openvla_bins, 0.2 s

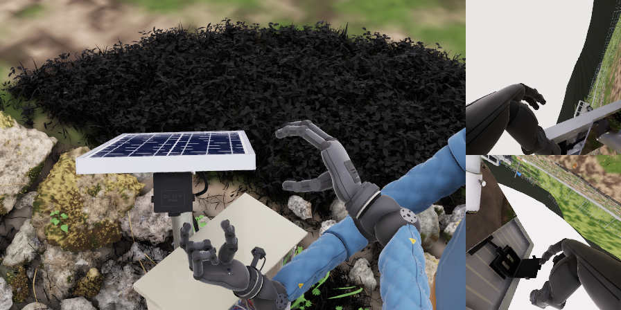R -48 136 1151, -8 -80 -59, -98 16 -7, 33, tips 17 12 123, 27 80 125, 6 44 75, -13 40 66. L 101 7 1117, -88 -4 48, 2 99 11, 78, tips 17 0 124, 28 -93 125, 6 -94 125, -17 -94 121. Camera 2398, -1 -75 -67

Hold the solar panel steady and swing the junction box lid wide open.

done
